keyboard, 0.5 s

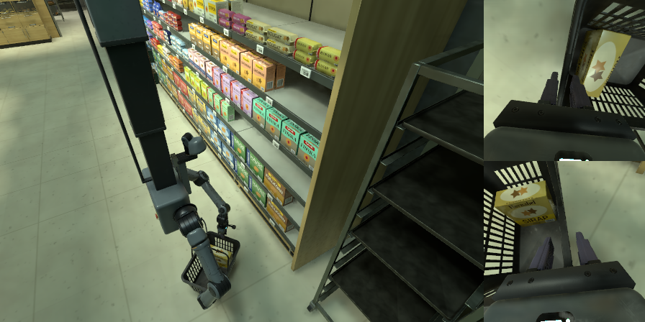R -152 1775 796, 27 69 68, 93 0 -38, 45. L -161 1753 1151, 0 100 0, -38 0 -92, 26. Base. Camera 2005, -1 65 76, 100 1 0

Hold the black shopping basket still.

R> f4 s1 x40 L> d1 f3 x13
